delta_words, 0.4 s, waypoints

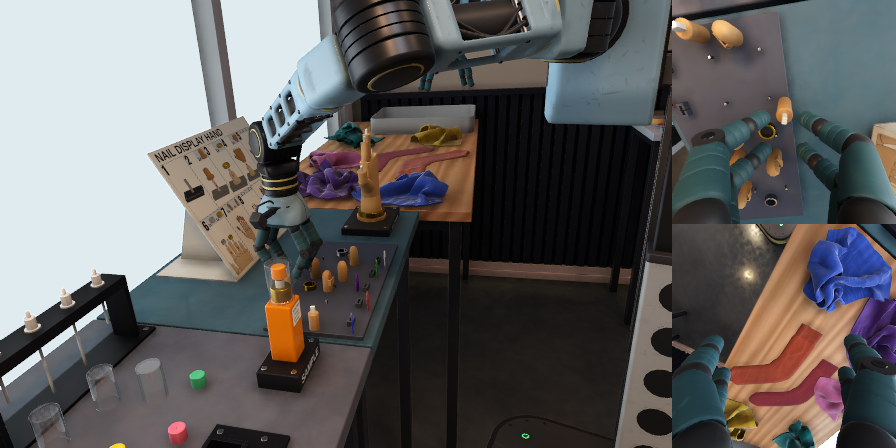R 296 157 1432, 0 100 0, -96 0 -28, 112, tips 19 -66 131, 19 66 131, -19 66 131, -19 -66 131. L -106 374 784, 1 100 0, -92 1 40, 26, tips 18 21 131, 19 -21 131, -19 -21 131, -19 21 131. Base. Camera 1275, -3 36 93, 100 7 0

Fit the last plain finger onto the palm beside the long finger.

R right 0 tipaway 0 L down 15 away 1 tipaway 0 close 1t500499500i500500500 B500500500
